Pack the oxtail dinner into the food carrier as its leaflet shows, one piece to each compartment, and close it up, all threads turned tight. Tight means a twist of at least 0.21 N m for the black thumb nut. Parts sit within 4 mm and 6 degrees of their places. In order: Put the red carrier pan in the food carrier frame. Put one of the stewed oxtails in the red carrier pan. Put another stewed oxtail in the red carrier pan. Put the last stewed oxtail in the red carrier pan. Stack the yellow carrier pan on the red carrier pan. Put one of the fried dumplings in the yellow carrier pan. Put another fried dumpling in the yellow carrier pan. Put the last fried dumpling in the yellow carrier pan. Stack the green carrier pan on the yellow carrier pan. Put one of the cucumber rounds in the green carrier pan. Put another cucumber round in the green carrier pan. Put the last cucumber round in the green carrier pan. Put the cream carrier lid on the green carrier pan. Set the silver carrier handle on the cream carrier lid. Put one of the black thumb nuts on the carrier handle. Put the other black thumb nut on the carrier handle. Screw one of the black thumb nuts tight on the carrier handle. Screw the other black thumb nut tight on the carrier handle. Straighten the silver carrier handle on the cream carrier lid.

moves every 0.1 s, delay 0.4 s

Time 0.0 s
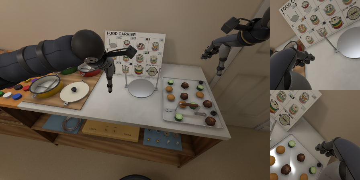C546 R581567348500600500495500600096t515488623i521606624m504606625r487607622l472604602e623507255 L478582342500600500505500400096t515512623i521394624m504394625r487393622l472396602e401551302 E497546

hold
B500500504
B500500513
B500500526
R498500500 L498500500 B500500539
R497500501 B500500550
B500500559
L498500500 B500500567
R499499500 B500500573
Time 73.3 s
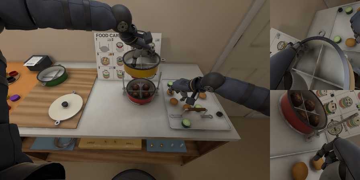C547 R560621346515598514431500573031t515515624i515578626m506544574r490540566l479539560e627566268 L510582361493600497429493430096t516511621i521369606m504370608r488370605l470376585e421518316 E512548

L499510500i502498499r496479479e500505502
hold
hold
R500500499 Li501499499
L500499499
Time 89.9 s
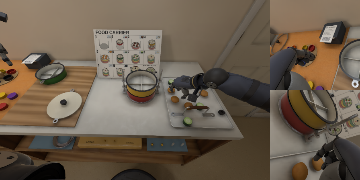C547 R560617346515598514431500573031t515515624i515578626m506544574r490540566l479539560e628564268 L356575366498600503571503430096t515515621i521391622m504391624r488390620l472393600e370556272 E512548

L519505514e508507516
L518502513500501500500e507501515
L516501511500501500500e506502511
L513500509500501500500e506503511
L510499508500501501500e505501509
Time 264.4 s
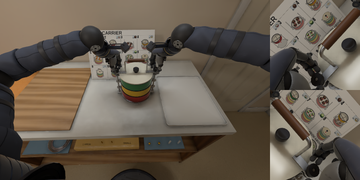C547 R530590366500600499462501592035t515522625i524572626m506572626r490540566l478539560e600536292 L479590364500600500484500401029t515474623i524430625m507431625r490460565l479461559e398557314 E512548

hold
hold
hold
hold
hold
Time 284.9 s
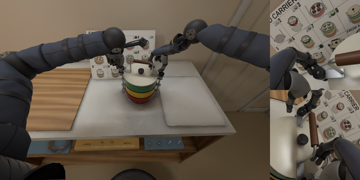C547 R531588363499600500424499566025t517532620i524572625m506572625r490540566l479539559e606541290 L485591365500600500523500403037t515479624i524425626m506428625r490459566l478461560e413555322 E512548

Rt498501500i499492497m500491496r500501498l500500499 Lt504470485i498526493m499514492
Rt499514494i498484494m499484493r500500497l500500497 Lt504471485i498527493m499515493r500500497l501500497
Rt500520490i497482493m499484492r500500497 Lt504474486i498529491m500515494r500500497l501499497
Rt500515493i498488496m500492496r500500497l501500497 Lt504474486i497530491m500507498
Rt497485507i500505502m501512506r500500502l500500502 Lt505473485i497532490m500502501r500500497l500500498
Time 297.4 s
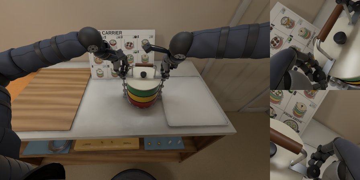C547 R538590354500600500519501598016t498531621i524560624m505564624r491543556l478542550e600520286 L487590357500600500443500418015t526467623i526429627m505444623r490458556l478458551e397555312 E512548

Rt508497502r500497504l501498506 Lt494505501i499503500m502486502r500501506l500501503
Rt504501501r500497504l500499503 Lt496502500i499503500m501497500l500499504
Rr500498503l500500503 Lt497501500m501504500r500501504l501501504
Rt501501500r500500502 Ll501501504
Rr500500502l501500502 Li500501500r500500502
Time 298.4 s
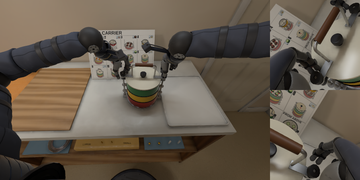C547 R538590355500600500520500598038t514520624i524573625m506574625r490540564l479539558e599520287 L488590356500600500442500419039t515480624i524426625m507426625r490460565l479461559e397555313 E512548

R511467494500495500500 L486465502500499500500
R523469490500493500500e523490476 L473468505
R535477484500492500500 L459475507500499500500
R543484481500492500500 L450481509500498500500e475496475
R546486480500492500500 L449482510e476496474
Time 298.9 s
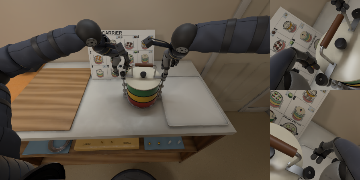C547 R539583354500600500516500599044t515518624i523576625m506576625r490540566l479539560e600518284 L487583357500600500443500418044t515482624i524424625m507424625r490460566l479461560e397553313 E512548

R547486480499492500500 L450482510500499501500
R546485480499492500500 L451483510500498501500
R545486481500493500500 L458486509
R544487482500493500500e523514463 L470490507500499500500
R537489485499494500500 L483494504
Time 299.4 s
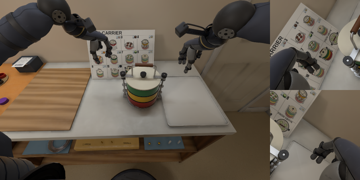C547 R557571346500600500503500600044t515517624i524577625m506577625r490540566l479539560e618518267 L465570361500600500444500417044t515483624i524424625m507423625r490460566l479461560e387550302 E512548

R526492489499495499500
R514496494
R505498498500499500500
hold
hold
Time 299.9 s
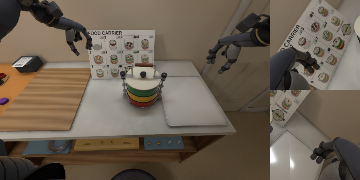C547 R581564336499600500489500599044t515517624i524577625m506577625r490540566l479539560e632526248 L446563365500600500446500416044t515483624i524424625m507423625r490460566l479461560e381550295 E512548

hold
hold
L512500498500497500500t500499500
L526501496500494500500t500494499i499503499m500503499
L541502495500492500500t500498500i500502500m500502500
L550503494500490500500t500494500i500503500m500503500l500500499e522490525
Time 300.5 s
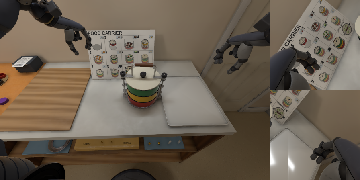C547 R584563334500600500486500599044t515517624i524577625m506577625r490540566l479539560e633527245 L446563365500600500446500416044t515483624i524424625m507423625r490460566l479461560e381550295 E512548

L554503493500489500500t500502500i500500501m500500501l500499500
L554502493500489500500t500502500l500500501
L553502493500489500500l500500501
R500500500 L553503493500488500500
L554503493500488500500
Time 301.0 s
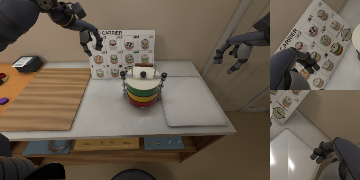C547 R584563334500600500486500599044t515517624i524577625m506577625r490540566l479539560e633527245 L462564363500600500456500410038t515479624i524426625m507426625r490460566l479461559e387547303 E512548

L554502493500489500500e550486525
L552502493500489500500e550485520
L548502493501490500500
L536503494500492500500
L523501497500495500500
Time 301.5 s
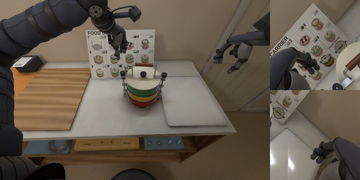C547 R584563334500600500486500599044t515517624i524577625m506577625r490540566l479539560e633527245 L491565359500600500477500403040t515481624i524426626m507425626r490460566l479461560e409541319 E512548

L510500499
L502500499
hold
hold
L500507500
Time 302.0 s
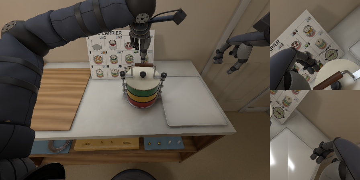C547 R584563334500600500486500599044t515517624i524577625m506577625r490540566l479539560e633527245 L513567356499600500493500400040t515481624i524426626m507425626r490460566l479461560e432537327 E512548

L500515500500499500500
L499520500
L499520499
L499517499
L500513500
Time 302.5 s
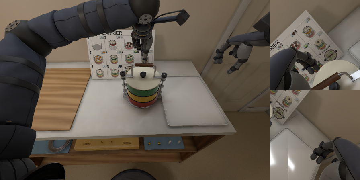C547 R584563334500600500486500599044t515517624i524577625m506577625r490540566l479539560e633527245 L513568356500600500493500400040t515481624i524426626m507425626r490460566l479461560e433537327 E512548

hold
L500502500
hold
hold
hold
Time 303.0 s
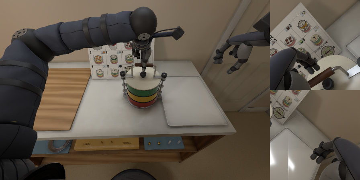C547 R584563334500600500486500599044t515517624i524577625m506577625r490540566l479539560e633527245 L513577356500600500494500400040t515481624i524426626m507425626r490460566l479461560e432542328 E512548

hold
Lt500495500i500507499m500506499
hold
Li500506500m500506500
Lt500497500i500504500m500505500
Lt500497500i500504500m500505500
Lt500496500i500505500m500505500
Lt500496500i500504500m500505500
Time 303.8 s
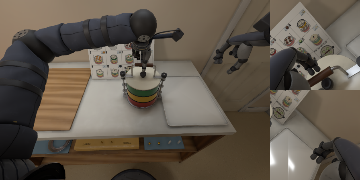C547 R584563334500600500486500599044t515517624i524577625m506577625r490540566l479539560e633527245 L513578356500600500494500400032t515477624i524431625m507430625r490460566l479461560e432542328 E512548

Lt500496500i500505500m500505500
Lt500496500i500505500m500505500
Lt500496500i500505500m500505500
Lt500496500i500505500m500505500
Lt499496500i500501500m500500499
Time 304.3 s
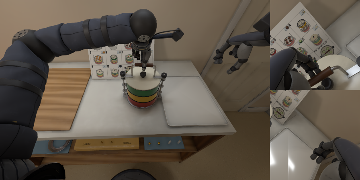C547 R584563334500600500486500599044t515517624i524577625m506577625r490540566l479539560e633527245 L513578356500600500494500400020t515472624i524438625m507438625r490460566l479461560e432542328 E512548

Lt499496500
Lt500492498i499506498m499506498l500500499
Lt503477491i497515495m499515494r500500498l500500497
Lt505464481i495522490m498522489r500500497l501500497
Lt506461478i495522489m498521487
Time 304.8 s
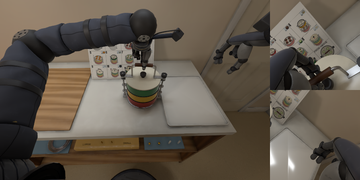C547 R584563334500600500486500599044t515517624i524577625m506577625r490540566l479539560e633527245 L513578356500600500494500400009t515467624i524443626m507443626r490460566l479461560e432542328 E512548

Lt506462478i494522489m497520488r500500497l501499497
L500493500t505464479m498516490r500500497
L500490500m498515491l500500498
L500488501r500500497l500500498
L500486501i495520490m498516489l500500498
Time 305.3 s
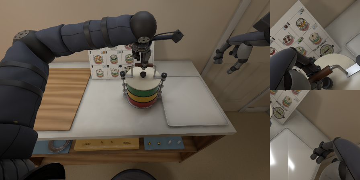C547 R584563334500600499486501599044t515517624i524577625m506577625r490540566l479539560e633527245 L513579355499600499494499400000t516461623i525447624m506449624r490460563l479461557e432543327 E512548

L500484500
L500482500r499499498l500499498
L501481499
hold
Lm498517489r500499499l500499499
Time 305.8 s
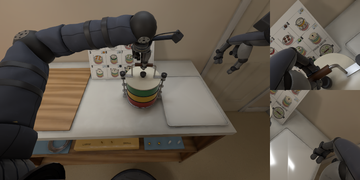C548 R584563334500600499486501599044t515517624i524577625m506577625r490540566l479539560e633527244 L513579355499600499494499400000t515460622i524447625m507450624r491460559l479460553e432543327 E512548

L500488496
hold
Lr500498499
hold
hold
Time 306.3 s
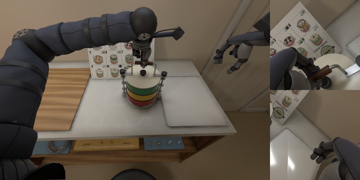C548 R584563334500600499486501599044t515517624i524577625m506577625r490540566l479539560e633527244 L513577355499600499494499400000t515460622i523446625m506449624r490459557l478459551e432542327 E512548

hold
hold
hold
hold
hold
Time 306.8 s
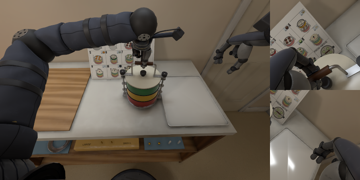C548 R584563334500600499486501599044t515517624i524577625m506577625r490540566l479539560e633527244 L513577355499600499494499400000t515460622i524446625m507449624r490457556l478458551e432542327 E512548

hold
hold
hold
L500487497
hold
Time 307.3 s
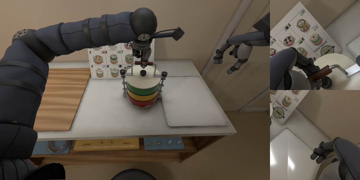C548 R584563334500600499486501599044t515517624i524577625m506577625r490540566l479539560e633527244 L513578355499600499494499400000t515460622i524446625m507449624r490457556l478458551e432542327 E512548

hold
hold
hold
hold
L499487498
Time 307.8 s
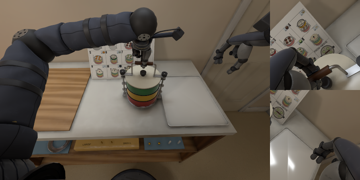C548 R584563334500600499486501599044t515517624i524577625m506577625r490540566l479539560e633527244 L513577355499600499494499400000t515460622i524446625m507449624r490457556l478458551e432542327 E512548

L497486499
L495486501
L493486503e494491497
L492487505e492493497
L491478506
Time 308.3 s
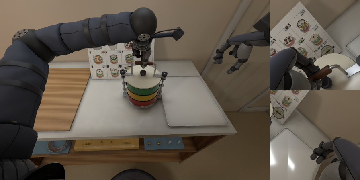C548 R584563334500600499486501599044t515517624i524577625m506577625r490540566l479539560e633527244 L513577356499600499494499400000t515460622i524446625m507449624r490457556l478458551e432542327 E512548

L490478507
L490481507
L492488504
L494488504
L495488502
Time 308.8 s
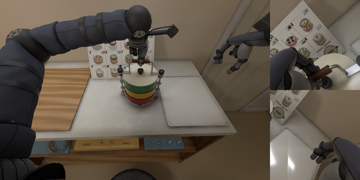C548 R584563334500600499486501599044t515517624i524577625m506577625r490540566l479539560e633527244 L509576359499600499494499400000t515460622i524446625m507449625r490457556l478458551e429541326 E512548

L497488500
L499489497
L500490496
L501490496
L501490497
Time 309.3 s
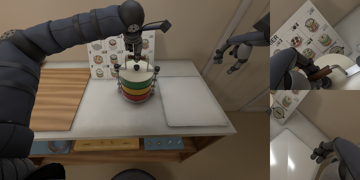C548 R584563334500600499486501599044t515517624i524577625m506577625r490540566l479539560e633527244 L505575363499600499494499400000t515460622i524446625m507449625r490457556l478458551e425542325 E512548

L500491497
L500492496
L500491496
L500491497
L500491497
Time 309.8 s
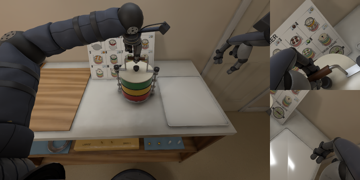C548 R584563334500600499486501599044t515517624i524577625m506577625r490540566l479539560e633527244 L505577364499600499494499400000t515460622i524446625m507449625r490457556l478458551e425543325 E512548

L500491496
L500491497
hold
hold
hold
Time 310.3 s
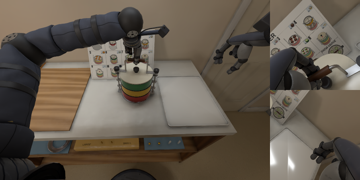C548 R584563334500600499486501599044t515517624i524577625m506577625r490540566l479539560e633527244 L505579364499600499494499400000t515460622i524446625m507449624r490457556l478458551e424544325 E512548

L500491498
L500492498
L500493498
L500494498
hold
L500495499
L500496499
L500497499
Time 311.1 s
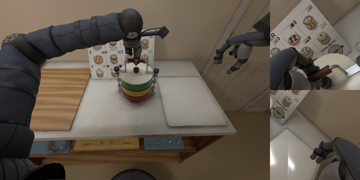C548 R584563334500600499486501599044t515517624i524577625m506577625r490540566l479539560e633527244 L505579364500600500494500400000t515460622i523447625m507449624r490457556l478458551e424544326 E512548

L500498499
L500499499500500500500
L500500499
L500500499
L500501499
hold
L500490499500500500500
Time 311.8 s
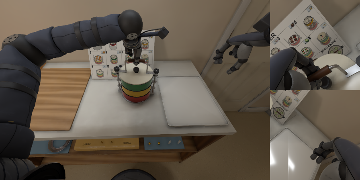C547 R584563334500600499486500599044t515517624i524577625m506577625r490540566l479539560e633527245 L505580364500600501494501400000t515459622i523447625m506450624r490457556l478458551e424545326 E512548

Lt506465479i495521490m498516490
hold
hold
hold
hold
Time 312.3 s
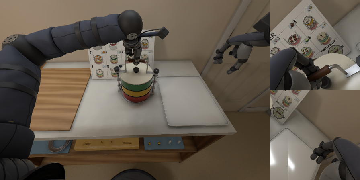C548 R584563334500600499486501599044t515517624i524577625m506577625r490540566l479539560e633527244 L505580364500600500494500400000t515459622i523448624m506451623r490457556l478458551e424545326 E512548

L500490498
hold
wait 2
L500499498t505471485i496517492m499513491
Lt502488495i498507497m499505497
L500498497t500501500i501499500m500499500
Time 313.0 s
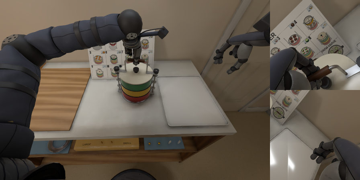C548 R584563334500600499486501599044t515517624i524577625m506577625r490540566l479539560e633527244 L505580364500600500494500400000t515459622i524448625m506451624r490457556l478458551e424545325 E512548

Lt501502500i502499500m500498500
Lt500503500i501498500m501497500
L500499498t500503500i500497500m500497500
Lt500513501i501488499m501485499r500501502l500501501
Lt500521502i501482499m500479499r500502506l501502505
Lt501516502i500481500m500475499r500502504l500501504
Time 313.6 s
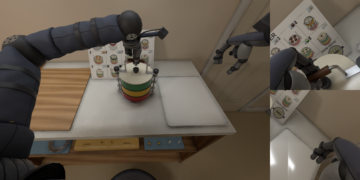C547 R584563334500600499486501599044t515517624i524577625m506577625r490540566l479539560e633527244 L505580364501600501494501400000t514461622i523445625m505449625r490457556l478458551e424545326 E512548

Li499490501m500488501r500503504l500501503
Lt500503500m500497501r500502503l501502503
Lm500503501r500501503l501502503
L500499500t500501500
L500492500499502500500r500500502l500500501
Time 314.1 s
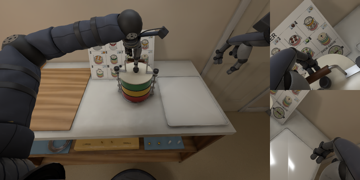C547 R584563334500600500486500599044t515517624i524577625m506577625r490540566l479539560e633527245 L505579364500600501494501400038t515480624i524427625m506426624r490459560l479460555e424545326 E512548

L500482500499504500500l500499501
L498474500500505501500r500499501
L495470500500506501500r500499501l500499501
L482476501500507500500
L467485503500507500500
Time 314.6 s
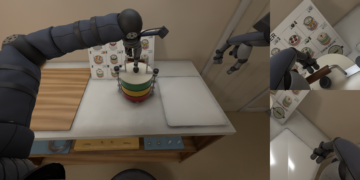C547 R584563334500600500486500599044t515517624i524577625m506577625r490540566l479539560e633527245 L505578364500600500493500400044t515483624i523423626m506424625r490461564l479462558e424545326 E512548

L455493504500508500500e459503482
L450497504500509499500e456506478
L449497504500509500500e457510476
L449497504500509500500e462509475
L450498505499509500500e464508473
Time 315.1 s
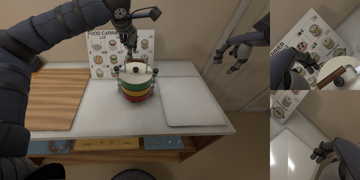C547 R584563334500600500486500599044t515517624i524577625m506577625r490540566l479539560e633527245 L497566365499600500481500402044t515483624i523423626m506424625r490460566l479461559e417541323 E512548

L450498505500510500500
L449498505500509500500
L449497505500509500500
L451497504500509500500
L454498504500509500500
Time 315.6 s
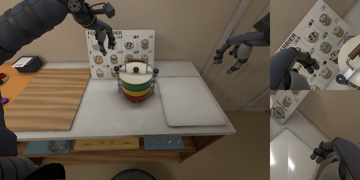C547 R584563334500600500486500599044t515517624i524577625m506577625r490540566l479539560e633527245 L470565368500600500465500406044t515483624i523423626m506424625r490460566l479461559e395545310 E512548

L465499503500506501500
L477499502500504501500
L489499501
hold
L500500500500500500500
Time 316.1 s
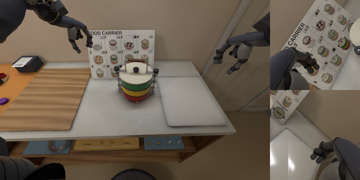C547 R584563334500600500486500599044t515517624i524577625m506577625r490540566l479539560e633527245 L444564370500600500449500414044t515483624i523423626m506424625r490460566l479461559e382550297 E512548

hold
L500500500
hold
hold
hold
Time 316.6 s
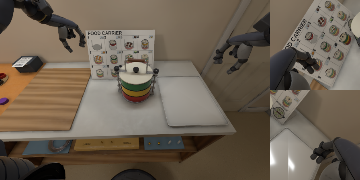C547 R584563334500600500486500599044t515517624i524577625m506577625r490540566l479539560e633527245 L437563371500600500446500416044t515483624i523423626m506424625r490460566l479461559e380550295 E512548

hold
hold
hold
hold
hold
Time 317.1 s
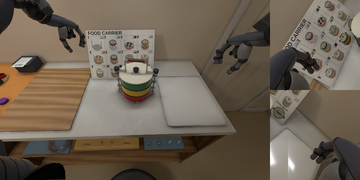C547 R584563334500600500486500599044t515517624i524577625m506577625r490540566l479539560e633527245 L437563371500600500446500416044t515483624i523423626m506424625r490460566l479461559e380550295 E512548

hold
hold
hold
hold
hold
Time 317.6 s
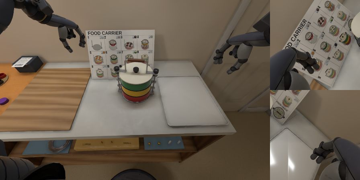C547 R584563334500600500486500599044t515517624i524577625m506577625r490540566l479539560e633527245 L437563371500600500446500416044t515483624i523423626m506424625r490460566l479461559e380550295 E512548

done
